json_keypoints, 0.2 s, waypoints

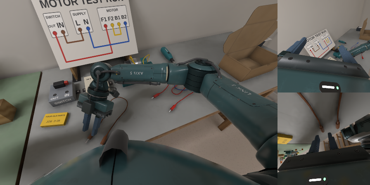R 309 133 44, -53 36 -77, -55 -83 -1, 28. L 354 256 459, 87 -49 -7, -47 -77 -43, 110. Base. Head -9 49. Camera 107 -12 446, 65 -10 -75, -15 -99 0
{"right": {"points": [372.7, 89.6, 135.6, 322.0, 152.8, 43.8, 295.3, 112.4, 43.5]}, "left": {"points": [249.8, 315.5, 467.9, 323.1, 206.2, 431.8, 384.6, 306.5, 487.1]}, "base": [0.0, 0.0, 0.000], "head": [-0.149, 0.850]}

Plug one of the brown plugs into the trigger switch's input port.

{"right": {"points": [371.9, 90.2, 115.5, 321.5, 153.4, 23.7, 295.2, 114.1, 23.3]}, "left": {"points": [249.7, 315.5, 467.9, 323.1, 206.2, 432.0, 384.6, 306.5, 487.2]}, "base": [0.1, 0.0, 0.000]}
